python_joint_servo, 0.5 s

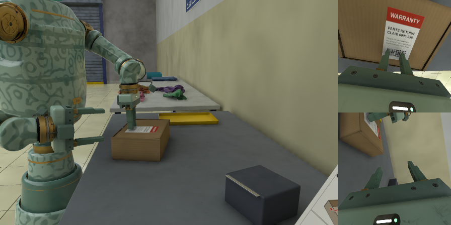R joints -5 81 -41 114 37 42 -95, 384 -286 160, 72 69 -8, 8 3 100, 70. L joints 63 4 -80 91 95 -118 125, 394 -46 95, 4 -1 -100, 6 -100 1, 28. Torso joints 369. Base. Camera 704 -912 353, -19 96 -23, 98 19 0
right.servo_j([-0.092, 1.412, -0.723, 1.988, 0.643, 0.738, -1.662])
right.gripper.move(0.070)
left.servo_j([1.094, 0.076, -1.391, 1.592, 1.659, -2.067, 2.177])
left.gripper.move(0.028)
torso.move(0.369)
base.move(0.000, 0.000, 0.000)

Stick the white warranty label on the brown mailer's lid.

right.servo_j([-0.095, 1.415, -0.722, 1.992, 0.648, 0.738, -1.668])
left.servo_j([1.118, 0.090, -1.391, 1.631, 1.705, -2.097, 2.218])
